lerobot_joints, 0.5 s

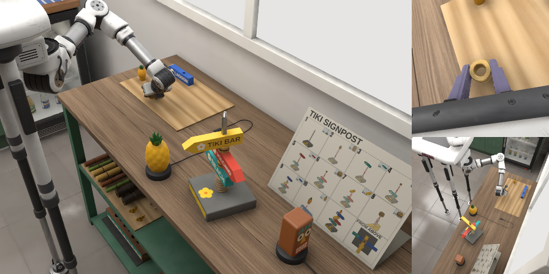R joints -40 105 119 118 108 100 -157, 678 76 43, 13 71 -70, 98 -18 0, 32. Torso joints 670. Base. Camera -100 -1319 1035, 48 63 -61, 80 -60 1
{"j1.pos": -40.0, "j2.pos": 105.4, "j3.pos": 118.6, "j4.pos": 118.2, "j5.pos": 108.1, "j6.pos": 100.0, "j7.pos": -157.4, "grip.pos": 29, "t1.pos": 670.5, "forward.pos": 0.0, "left.pos": 0.0, "turn_left.pos": 0.0}

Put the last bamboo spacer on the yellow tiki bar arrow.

{"j1.pos": -40.4, "j2.pos": 115.8, "j3.pos": 105.8, "j4.pos": 126.5, "j5.pos": 100.1, "j6.pos": 103.2, "j7.pos": -150.7, "grip.pos": 0, "t1.pos": 670.5, "forward.pos": 0.0, "left.pos": 0.0, "turn_left.pos": 0.0}
